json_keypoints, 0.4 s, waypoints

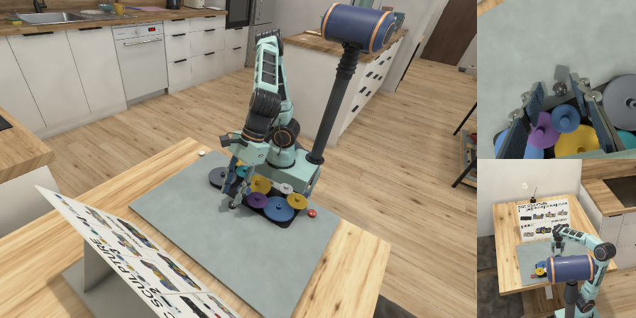R 475 21 839, 30 -7 -95, -27 -96 -1, 46. Base. Camera 931 282 1372, -69 -38 -61, -54 84 9
{"arm": {"points": [439.0, 29.1, 952.8, 484.0, 52.2, 839.1, 466.5, -11.1, 838.3]}, "base": [0.0, 0.0, 0.000]}

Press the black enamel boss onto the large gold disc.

{"arm": {"points": [436.5, 29.7, 912.9, 481.6, 52.7, 799.3, 464.1, -10.6, 798.5]}}
